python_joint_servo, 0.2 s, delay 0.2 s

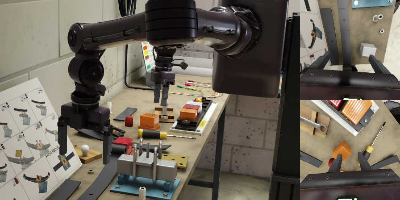R joints 95 84 -109 109 -72 0 71, 386 -395 117, 2 10 -99, -69 73 6, 45. L joints 124 73 -134 117 -76 3 -148, 395 352 165, 1 0 -100, -99 14 -1, 110. Torso joints 823. Base. Camera -37 1423 609, 24 -94 -25, -96 -26 5
right.servo_j([1.650, 1.475, -1.905, 1.904, -1.263, 0.007, 1.233])
right.gripper.move(0.045)
left.servo_j([2.165, 1.282, -2.340, 2.036, -1.320, 0.052, -2.585])
left.gripper.move(0.110)
torso.move(0.823)
base.move(0.000, 0.000, 0.000)

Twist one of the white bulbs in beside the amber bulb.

right.servo_j([1.631, 1.213, -1.895, 1.936, -1.226, -0.011, 1.440])
left.servo_j([2.163, 1.285, -2.337, 2.037, -1.321, 0.050, -2.586])
